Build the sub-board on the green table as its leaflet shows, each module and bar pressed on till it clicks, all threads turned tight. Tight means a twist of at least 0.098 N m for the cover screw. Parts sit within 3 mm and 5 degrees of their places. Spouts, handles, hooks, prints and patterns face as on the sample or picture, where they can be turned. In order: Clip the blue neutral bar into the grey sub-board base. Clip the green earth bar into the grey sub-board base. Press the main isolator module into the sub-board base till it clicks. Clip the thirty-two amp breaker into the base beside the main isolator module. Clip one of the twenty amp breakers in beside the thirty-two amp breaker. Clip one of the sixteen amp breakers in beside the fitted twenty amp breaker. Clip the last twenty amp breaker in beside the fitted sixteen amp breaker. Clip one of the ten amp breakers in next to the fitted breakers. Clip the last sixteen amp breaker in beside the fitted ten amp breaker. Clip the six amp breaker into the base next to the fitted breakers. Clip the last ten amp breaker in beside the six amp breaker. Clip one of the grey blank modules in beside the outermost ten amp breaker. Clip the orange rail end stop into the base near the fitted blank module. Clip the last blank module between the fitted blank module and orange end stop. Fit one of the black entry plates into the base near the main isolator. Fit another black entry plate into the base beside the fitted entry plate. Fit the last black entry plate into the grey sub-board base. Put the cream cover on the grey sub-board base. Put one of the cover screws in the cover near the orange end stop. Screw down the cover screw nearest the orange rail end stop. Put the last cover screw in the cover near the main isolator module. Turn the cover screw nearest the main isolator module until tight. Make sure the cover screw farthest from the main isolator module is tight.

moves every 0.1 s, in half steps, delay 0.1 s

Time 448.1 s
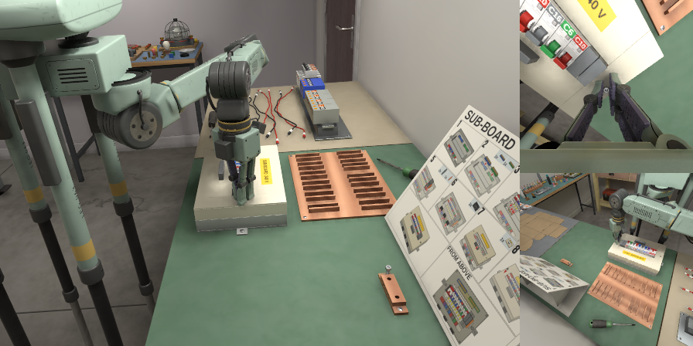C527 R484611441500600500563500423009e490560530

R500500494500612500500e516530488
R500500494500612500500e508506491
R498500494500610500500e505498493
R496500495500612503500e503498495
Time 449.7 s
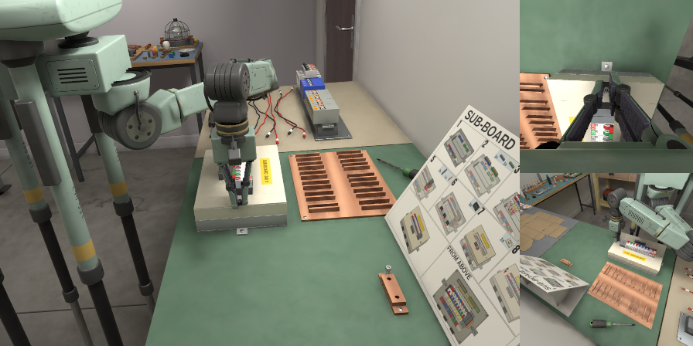C527 R483611438500600499400500494009e496572525

R500500503502498499507
hold
hold
R501500502501496502500
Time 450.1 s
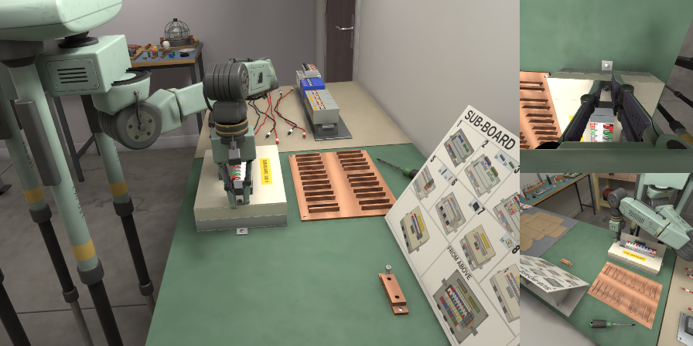C527 R483611438501600500400501493016e496571525

R501500502501484502500
R501500502500466500500
R503500500500436500500e489470512
R504500502500410500500
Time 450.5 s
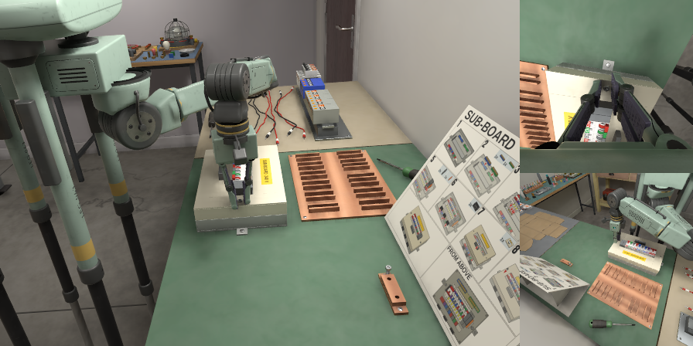C527 R483611438500600500405500469016e495568526

R505498503500394500500e481454514
R504500505500390500500
R504500505500390500500e476450515
R504500505500390500500
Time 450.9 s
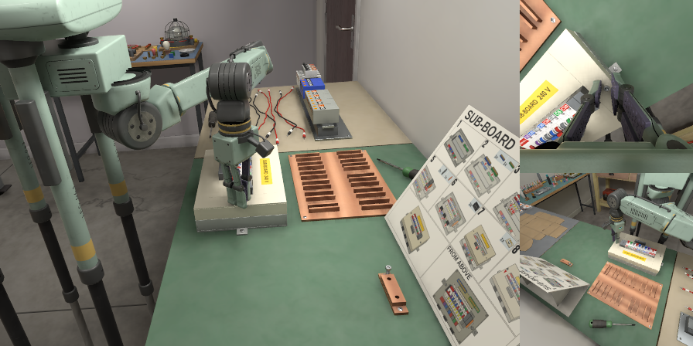C527 R484611439500600500455500411016e491559529

R502500506502390499500e474444510
R500500506500386500500
R498498507500390500500
R498500507500388500500e484480506
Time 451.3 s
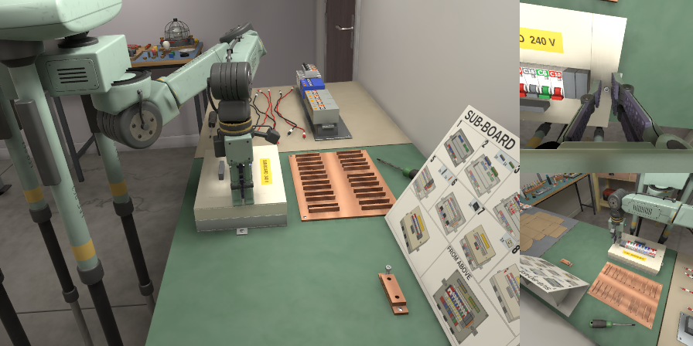C527 R484611440500600500532500405016e485548531

R497500505502388499500e490486506
R495500504500390500500e495500504
R494500502500402500500
R496500501500416500500e501508502
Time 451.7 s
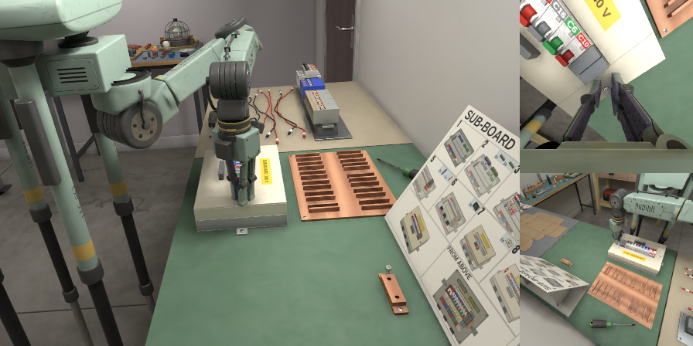C527 R483611441500600500589500455016e483546532

R498500501500440500500
R498500501500462500484e503508500
R498500501500482500500
hold
